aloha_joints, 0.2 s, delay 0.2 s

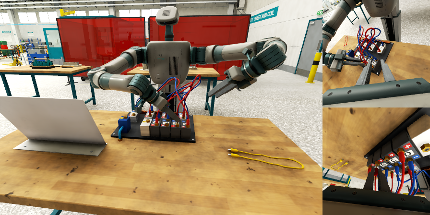R joints 77 17 -79 78 -63 77 110, 585 85 981, -40 57 -72, -82 -57 -1, 13. L joints 102 46 -105 74 -33 98 58, 581 256 1108, -49 -57 -66, -57 78 -25, 34. Torso joints 724. Base. Camera 1347 116 1327, -93 -12 -36, -13 99 0
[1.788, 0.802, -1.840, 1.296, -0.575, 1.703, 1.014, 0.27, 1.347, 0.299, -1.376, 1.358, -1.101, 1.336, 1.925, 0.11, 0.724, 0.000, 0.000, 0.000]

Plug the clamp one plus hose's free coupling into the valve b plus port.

[1.768, 0.769, -1.826, 1.270, -0.575, 1.713, 0.970, 0.27, 1.346, 0.298, -1.376, 1.357, -1.100, 1.336, 1.924, 0.00, 0.724, 0.000, 0.000, 0.000]
